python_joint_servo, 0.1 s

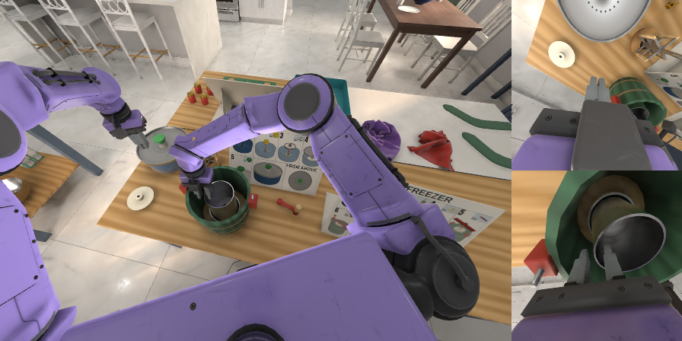R joints 112 -9 51 80 118 69 65, 422 88 163, -18 3 -98, -34 -94 4, 28. L joints 132 -2 -3 71 23 -72 17, 611 250 281, 0 0 -100, 0 -100 0, 3. Torso joints 817. Base. Head -16 58. Camera 118 -19 739, 52 -15 -84, -28 -96 0
right.servo_j([1.956, -0.151, 0.888, 1.403, 2.052, 1.205, 1.132])
right.gripper.move(0.028)
left.servo_j([2.312, -0.026, -0.045, 1.248, 0.407, -1.252, 0.303])
left.gripper.move(0.003)
torso.move(0.817)
base.move(0.000, 0.000, 0.000)
head.move(-0.279, 1.004)

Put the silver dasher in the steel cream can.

right.servo_j([2.060, -0.089, 0.933, 1.470, 2.060, 1.275, 1.110])
left.servo_j([2.298, -0.059, -0.015, 1.208, 0.414, -1.261, 0.316])
left.gripper.move(0.030)
